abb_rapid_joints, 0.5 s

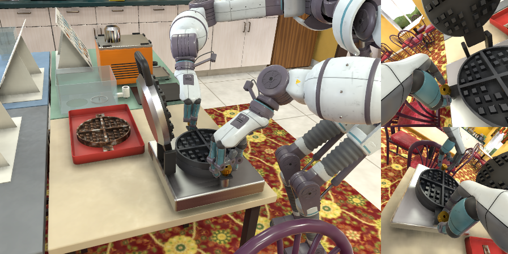R joints 108 21 -90 100 85 -51 -10, 630 192 114, -1 0 -100, 5 100 0, 13, tips 21 34 153, 23 80 155, 9 54 93. L joints 27 89 -14 133 40 -69 83, 561 450 116, 0 -1 -100, -89 -46 0, 18, tips 21 -34 154, 22 -91 155, 8 -54 92. Torso joints 397. Camera 750 1134 640, -11 -86 -50, -99 10 4
T_ROB_R: MoveAbsJ [108.3,21.1,-90.2,99.9,85.0,-51.3,-10.1], vmax, fine, tool0;
T_ROB_R: g_MoveTo 12.7;
T_ROB_R: Set_thumb [21.3,34.0,153.2];
T_ROB_R: Set_index [23.4,79.9,155.4];
T_ROB_R: Set_middle [8.6,54.4,92.5];
T_ROB_L: MoveAbsJ [26.7,89.3,-14.1,132.5,40.0,-68.6,82.6], vmax, fine, tool0;
T_ROB_L: g_MoveTo 17.8;
T_ROB_L: Set_thumb [21.1,-34.4,153.5];
T_ROB_L: Set_index [21.8,-90.9,154.7];
T_ROB_L: Set_middle [8.4,-54.3,92.5];
Set_torso [396.7];

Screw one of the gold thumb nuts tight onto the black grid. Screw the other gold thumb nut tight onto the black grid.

T_ROB_R: MoveAbsJ [108.3,21.1,-90.2,100.0,85.0,-51.3,-10.0], vmax, fine, tool0;
T_ROB_R: g_MoveTo 0.0;
T_ROB_R: Set_thumb [24.3,64.1,143.0];
T_ROB_R: Set_index [28.5,51.4,144.1];
T_ROB_R: Set_middle [8.7,53.7,84.7];
T_ROB_L: MoveAbsJ [26.7,89.4,-14.1,132.5,39.9,-68.5,82.7], vmax, fine, tool0;
T_ROB_L: g_MoveTo 15.7;
T_ROB_L: Set_thumb [21.2,-32.2,153.5];
T_ROB_L: Set_index [22.8,-81.7,154.8];
T_ROB_L: Set_middle [8.1,-54.5,92.4];
